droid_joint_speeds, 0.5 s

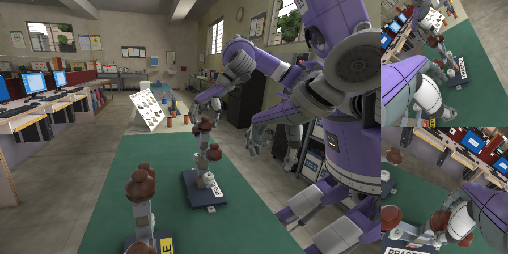R joints 150 21 -109 113 75 -74 97, 504 8 265, 0 2 -100, 100 -4 0, 43, tips 14 17 124, 24 74 126, 6 75 125, -10 43 56. L joints 102 87 -55 128 112 -69 -19, 383 243 272, 0 0 -100, -50 86 0, 60, tips 15 -9 125, 24 -84 125, 7 -84 125, -10 -40 66. Torso joints 384. Base. Camera 557 574 456, -1 -94 -34, -100 0 2

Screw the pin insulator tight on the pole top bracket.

[-0.02, -0.63, -0.11, -0.79, 0.76, -0.84, 1.38, 0.71, 0.000, 0.000, 0.000, 0.000, 0.000, 0.000, 0.000, 0.000, 0.000, 0.000, 0.000, 0.000, 0.00, 0.00, 0.00, 0.00, 0.00, 0.00, 0.00, 0.37, 0.000, 0.000, 0.000, 0.000, 0.000, 0.000, 0.000, 0.000, 0.000, 0.000, 0.000, 0.000, 0.001, 0.000, 0.000, 0.000]
